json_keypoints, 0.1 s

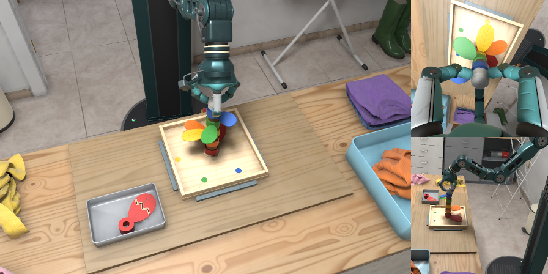R 614 68 234, 0 0 -100, -99 11 0, 31, tips 0 -22 137, 21 12 137, -21 12 137. Camera 1278 -95 966, -61 13 -78, 18 98 3
{"arm": {"points": [614.2, 68.4, 353.6, 639.5, 65.5, 233.6, 589.3, 71.3, 233.5], "thumb": [0.0, -22.1, 136.8], "index": [20.8, 12.0, 136.7], "middle": [-21.4, 12.3, 137.2]}}

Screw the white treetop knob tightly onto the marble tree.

{"arm": {"points": [613.9, 68.5, 352.6, 628.6, 60.5, 232.5, 598.4, 76.8, 232.6], "thumb": [0.0, -19.8, 134.2], "index": [15.9, 9.1, 133.2], "middle": [-14.3, 7.8, 132.6]}}
